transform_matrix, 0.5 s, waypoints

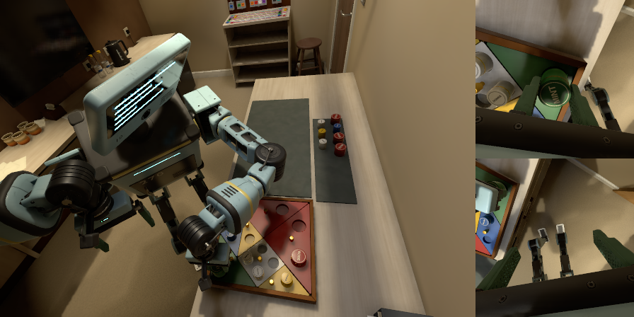R 413 -128 274, 0 0 -100, 0 -100 0, 110. L 522 22 72, 0 0 -100, -60 -80 0, 42. Base. Camera 829 62 767, -67 23 -70, 48 86 -17
right matrix: 1.000 -0.002 -0.001 0.413 -0.002 -1.000 0.000 -0.128 -0.001 0.000 -1.000 0.274; gripper: 0.110
left matrix: 0.799 -0.602 0.000 0.522 -0.602 -0.799 -0.001 0.022 0.000 0.001 -1.000 0.072; gripper: 0.042
base: 0.000 0.000 0.000

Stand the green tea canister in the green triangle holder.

right matrix: 1.000 -0.002 0.000 0.413 -0.002 -1.000 0.000 -0.128 0.000 0.000 -1.000 0.274
left matrix: 0.798 -0.603 0.001 0.522 -0.603 -0.798 -0.002 0.022 0.002 0.001 -1.000 0.066; gripper: 0.034
